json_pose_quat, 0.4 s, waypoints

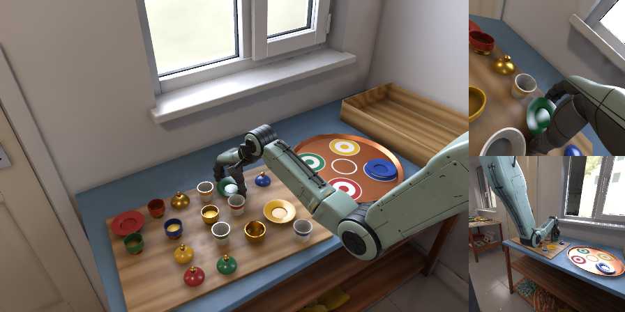R 704 88 793, 0 0 -100, 99 11 0, 98, tips 20 -1 149, 31 114 151, 8 116 150, -13 48 79. Base. Camera -27 502 1543, 69 -41 -60, -54 -84 -4
{"arm": {"position": [0.704, 0.088, 0.793], "rotation": [0.001, 0.668, 0.744, -0.001], "gripper": 0.098, "thumb": [0.020, -0.001, 0.149], "index": [0.031, 0.114, 0.151], "middle": [0.008, 0.116, 0.150], "ring": [-0.013, 0.048, 0.079]}, "base": [0.000, 0.000, 0.000]}

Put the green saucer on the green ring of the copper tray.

{"arm": {"rotation": [0.002, 0.669, 0.743, -0.001], "gripper": 0.077, "thumb": [0.020, 0.006, 0.150], "index": [0.031, 0.111, 0.150], "middle": [0.008, 0.112, 0.150], "ring": [-0.013, 0.048, 0.076]}}
